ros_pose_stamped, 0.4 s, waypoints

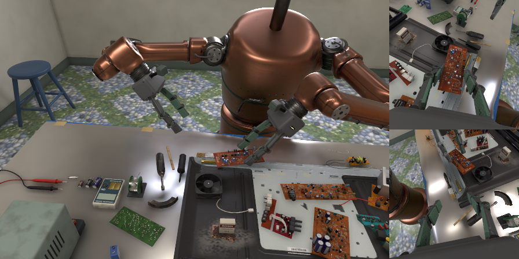R 592 -340 166, 8 60 -79, 99 -14 0, 78. L 670 -117 114, 15 -62 -77, -97 -23 0, 62. Camera 1302 -226 671, -79 -7 -61, -9 100 0
right_pose: {position: {x: 0.5921, y: -0.3399, z: 0.1662}, orientation: {x: -0.714, y: -0.622, z: -0.243, w: 0.211}}
right_gripper: {position: 0.0780}
left_pose: {position: {x: 0.6702, y: -0.1169, z: 0.1139}, orientation: {x: 0.738, y: -0.583, z: 0.268, w: 0.211}}
left_gripper: {position: 0.0621}

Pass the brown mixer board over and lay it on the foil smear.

right_pose: {position: {x: 0.5998, y: -0.2858, z: 0.1455}, orientation: {x: -0.684, y: -0.666, z: -0.212, w: 0.208}}
left_pose: {position: {x: 0.6066, y: -0.1827, z: 0.1302}, orientation: {x: 0.660, y: -0.666, z: 0.244, w: 0.246}}
left_gripper: {position: 0.0562}
